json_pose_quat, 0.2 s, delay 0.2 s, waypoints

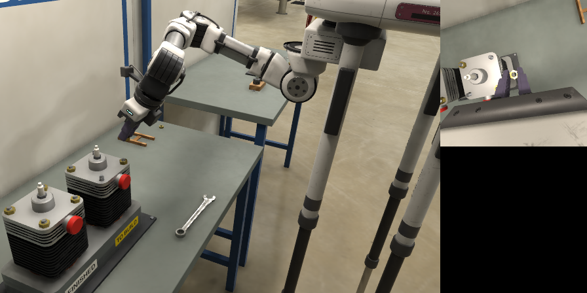R 588 400 259, 50 -2 -87, -3 -100 1, 16. Base. Camera 100 1104 695, 28 -83 -48, -93 -36 8
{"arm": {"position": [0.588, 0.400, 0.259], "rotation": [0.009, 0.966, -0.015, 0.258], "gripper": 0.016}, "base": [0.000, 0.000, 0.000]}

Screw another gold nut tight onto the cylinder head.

{"arm": {"position": [0.571, 0.500, 0.264], "rotation": [0.008, 0.965, -0.026, 0.260], "gripper": 0.000}, "base": [-0.001, 0.000, 0.000]}
